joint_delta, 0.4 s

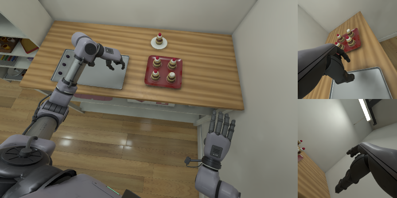R joints -29 20 141 162 12 -162, 416 -173 1003, 90 -2 -44, 42 30 86, 96, tips 15 -12 123, 26 105 124, 5 106 125, -16 106 122, -40 102 103. L joints 17 40 103 66 -87 -35, 508 387 920, 0 1 -100, -66 75 0, 24, tips 15 -19 125, 23 -73 125, 5 -44 74, -11 -40 66, -27 -38 59. Torso joints 437. Base. Camera 210 26 1524, 32 17 -93, 46 -89 0

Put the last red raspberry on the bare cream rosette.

R500498500498500500500i500500500m500500500r500500500 L396713451730628386500t500500500i500499500m500500500r500500499l500500500
